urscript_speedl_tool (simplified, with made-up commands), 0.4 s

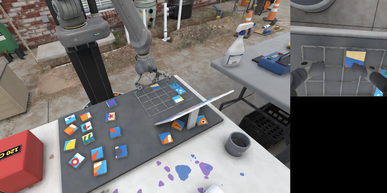R -24 533 663, 6 100 3, 89 -6 46, 49, tips 0 -37 159, 30 116 164, 0 35 162, -30 125 157. Base. Camera 590, -6 69 73, 100 8 0

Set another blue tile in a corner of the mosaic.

speedl(in_tool([0.013, -0.267, -0.036, 0.03, 0.00, -0.08]), a=5)
rq_move(173)
set_thumb([0.000, 0.000, 0.000])
set_index([0.000, 0.002, -0.001])
set_middle([0.000, 0.000, 0.000])
set_ring([0.000, 0.000, 0.000])
set_base([0.000, 0.000, 0.000])
